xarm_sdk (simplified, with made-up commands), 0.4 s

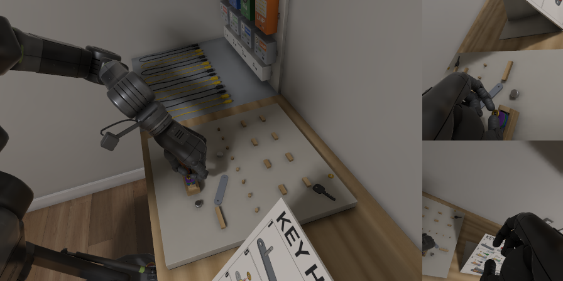R 298 46 563, 0 0 -100, 100 0 0, 11, tips 18 29 106, 17 65 108, 6 44 74, -10 40 66, -21 39 60. L 373 152 69, 0 0 -100, -89 45 0, 1, tips 17 -34 106, 19 -57 108, 7 -44 66, -10 -42 59, -22 -41 54. Base. Camera 472 -204 533, -8 71 -70, 99 -1 -12
right.set_servo_cartesian([298.0, 46.1, 562.8, -179.9, 0.2, 90.0])
right.set_gripper_position(98)
right.move_thumb(17.6, 28.5, 106.4)
right.move_index(17.4, 65.3, 107.7)
right.move_middle(6.1, 43.8, 74.2)
right.move_ring(-10.2, 40.0, 66.3)
right.move_little(-21.0, 39.1, 60.0)
left.set_servo_cartesian([373.4, 151.9, 69.0, 179.7, 0.1, -116.9])
left.set_gripper_position(8)
left.move_thumb(17.4, -34.5, 106.4)
left.move_index(18.9, -56.8, 108.1)
left.move_middle(6.6, -43.9, 66.3)
left.move_ring(-9.9, -41.6, 59.0)
left.move_little(-21.7, -40.8, 53.5)
base.move(0.0, 0.0, 0.0)

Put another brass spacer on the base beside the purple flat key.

right.set_servo_cartesian([297.9, 46.1, 562.8, -179.9, 0.2, 90.0])
right.set_gripper_position(99)
right.move_thumb(17.8, 27.8, 106.5)
right.move_index(17.3, 65.4, 107.7)
right.move_middle(6.1, 43.9, 74.8)
right.move_ring(-10.3, 40.8, 65.9)
right.move_little(-20.4, 38.8, 59.9)
left.set_servo_cartesian([373.0, 151.9, 64.8, 172.3, 0.2, -116.9])
left.set_gripper_position(0)
left.move_thumb(17.5, -37.7, 105.0)
left.move_index(19.4, -53.9, 106.4)
left.move_middle(6.6, -43.7, 66.6)
left.move_ring(-10.0, -41.6, 59.0)
left.move_little(-21.5, -40.8, 53.9)
base.move(0.0, -0.1, 0.0)
